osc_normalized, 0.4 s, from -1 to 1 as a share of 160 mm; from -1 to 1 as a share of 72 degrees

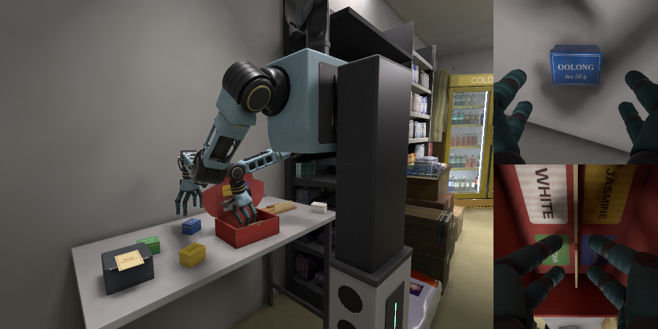R 384 19 61, 0 -25 -97, 100 0 0, 24, tips 19 -20 131, 19 20 131, -19 20 131, -19 -20 131. L 567 187 107, 3 2 -100, -47 88 0, 95, tips 19 56 131, 19 -56 131, -19 -56 131, -19 56 131. Base. Camera -344 564 398, 79 -60 -11, -61 -79 -3

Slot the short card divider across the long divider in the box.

[-0.021, -0.370, 0.333, 0.063, -0.064, 0.012, 0.57, 0.000, 0.000, 0.000, 0.000, 0.000, 0.000, 0.000, 0.000, 0.000, 0.000, 0.000, 0.000, 0.000, 0.002, -0.001, 0.000, 0.000, 0.000, -0.71, 0.000, 0.000, 0.000, 0.000, 0.000, 0.000, 0.000, 0.000, 0.000, 0.000, 0.000, 0.000, 0.000, 0.000, 0.000]
